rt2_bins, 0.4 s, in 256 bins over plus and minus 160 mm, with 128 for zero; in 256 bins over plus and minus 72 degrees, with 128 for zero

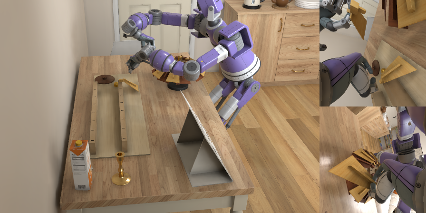R 457 -147 236, -10 55 -83, -98 -20 -2, 0, tips 17 36 106, 19 55 108, 7 45 63, -10 43 56. L 626 -116 155, 58 -19 -79, 33 95 1, 5, tips 18 -33 107, 18 -62 108, 7 -44 75, -10 -40 66. Base. Camera 1316 1918 1147, -35 -79 -50, -91 40 1

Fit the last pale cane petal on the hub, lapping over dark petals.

0 66 133 125 126 128 185 255 128 128 128 128 128 128 128 128 128 128 128 128 134 113 98 127 127 127 242 128 128 128 128 128 128 128 128 128 128 128 128 128 128 128
